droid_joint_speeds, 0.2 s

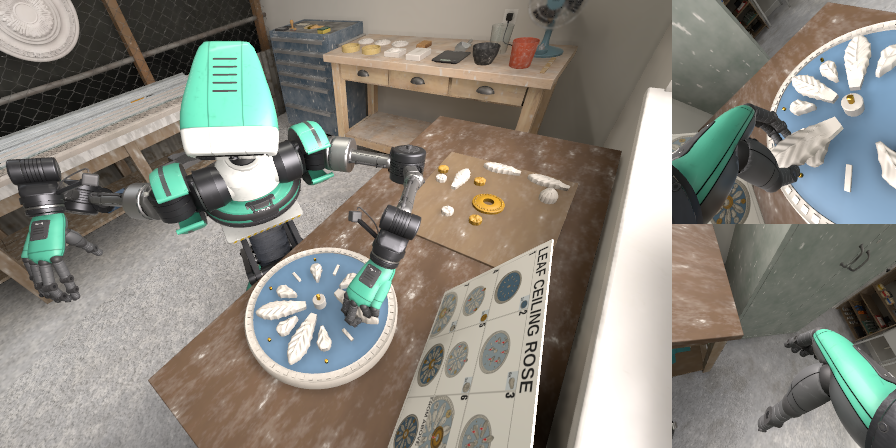R joints 112 129 -41 136 109 -95 33, 285 -414 1020, -2 2 -100, 93 -36 -2, 96, tips 15 -12 123, 21 106 124, 4 107 126, -12 107 121, -28 104 102. L joints 108 43 -76 89 105 -71 -27, 596 89 886, -1 1 -100, -32 95 2, 38, tips 15 -20 124, 24 -74 125, 6 -73 125, -10 -43 56, -22 -42 51. Torso joints 107. Base. Camera 919 -79 1486, -68 28 -68, 46 88 -10

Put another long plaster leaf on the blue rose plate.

[-0.01, -0.02, 0.04, -0.01, 0.01, -0.02, 0.01, 0.00, 0.000, 0.000, 0.000, 0.000, 0.000, 0.000, 0.000, 0.000, 0.000, 0.000, 0.000, 0.000, 0.000, 0.000, 0.000, -0.01, -0.50, -0.06, -0.49, 0.13, -0.04, -0.48, 0.75, 0.000, 0.000, 0.000, 0.000, 0.000, 0.000, 0.000, 0.000, 0.000, 0.000, 0.000, 0.000, 0.000, 0.000, 0.000, -0.005, 0.000, 0.000, 0.00]
